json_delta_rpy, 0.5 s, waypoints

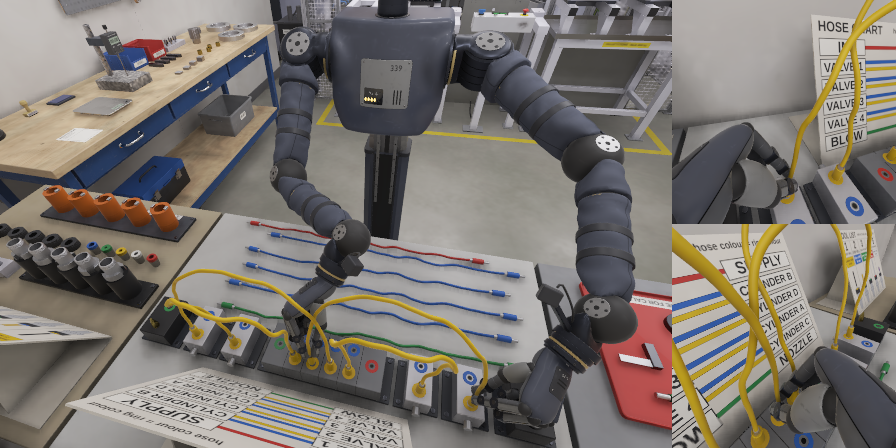R 703 -42 95, 57 23 -79, 41 -91 3, 0, tips 16 38 125, 16 54 126, 6 44 65, -10 41 58, -22 41 52. L 714 255 96, -1 -66 -75, -100 5 -4, 0, tips 15 -38 125, 16 -53 126, 7 -44 65, -9 -41 58, -21 -40 53. Base. Camera 940 94 674, -69 -20 -70, -24 97 -4

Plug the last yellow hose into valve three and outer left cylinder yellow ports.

{"right": {"position": {"x": 2.0, "y": 1.7, "z": -22.2}, "rotation": {"roll": -4.3, "pitch": -1.1, "yaw": 0.2}, "thumb": {"thumb_x": 1.9, "thumb_y": 24.6, "thumb_z": -9.9}, "index": {"index_x": 5.0, "index_y": -25.0, "index_z": -11.0}, "middle": {"middle_x": 0.0, "middle_y": 1.0, "middle_z": -2.1}, "ring": {"ring_x": -1.0, "ring_y": 1.1, "ring_z": -1.5}, "little": {"little_x": 0.2, "little_y": 0.3, "little_z": -1.0}}, "left": {"position": {"x": -0.9, "y": 0.5, "z": -22.2}, "rotation": {"roll": -0.1, "pitch": -4.4, "yaw": -0.2}, "thumb": {"thumb_x": 2.6, "thumb_y": -26.8, "thumb_z": -10.8}, "index": {"index_x": 5.1, "index_y": 24.2, "index_z": -11.4}, "middle": {"middle_x": 0.0, "middle_y": -1.0, "middle_z": -2.3}, "ring": {"ring_x": 0.0, "ring_y": -0.2, "ring_z": -0.5}, "little": {"little_x": -0.2, "little_y": -1.6, "little_z": -2.3}}, "base": {"forward": -0.2, "left": 0.0, "turn_left": 0.0}}
